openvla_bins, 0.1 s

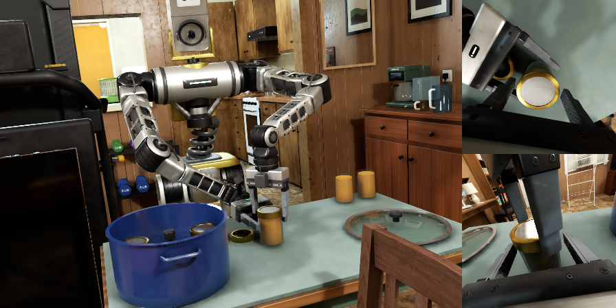R 108 189 1202, 52 28 -81, -85 17 -49, 86. L 109 157 1193, 9 98 19, 83 3 -55, 84. Base. Camera 492, -9 -98 -18

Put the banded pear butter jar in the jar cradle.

128 128 128 128 128 128 199 127 127 128 128 128 128 195 128 128 128
